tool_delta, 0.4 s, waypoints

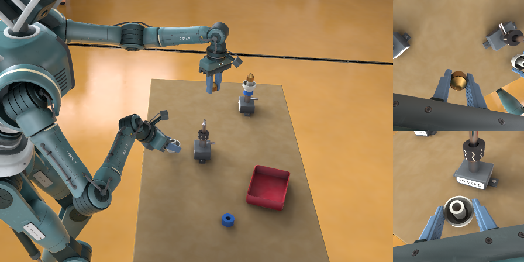R -8 1135 1529, 63 64 44, 57 0 -82, 50. L 123 1000 1688, 0 100 0, -74 0 -67, 26. Base. Camera 1997, 4 57 82, 100 -6 0

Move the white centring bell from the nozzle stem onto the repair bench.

R488500510500500500496 L500500500500500500474 B500500500
